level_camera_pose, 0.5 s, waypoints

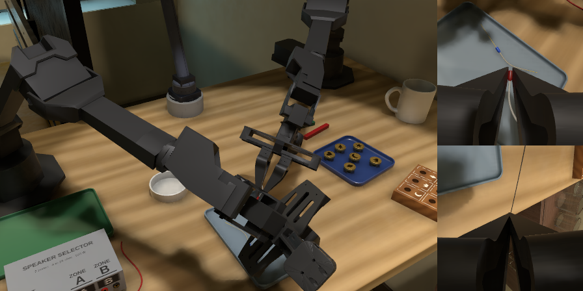R 146 490 415, 63 74 24, 65 -67 36, 0. L 76 498 549, -41 71 -57, -88 -15 44, 3. Camera 570, 0 58 81, 100 0 0
R537623354563574524565433536000 L519624387459571443412485544003

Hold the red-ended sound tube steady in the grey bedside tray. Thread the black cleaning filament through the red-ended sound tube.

R517609358549587505582452532000 L516615395441552438425436518000
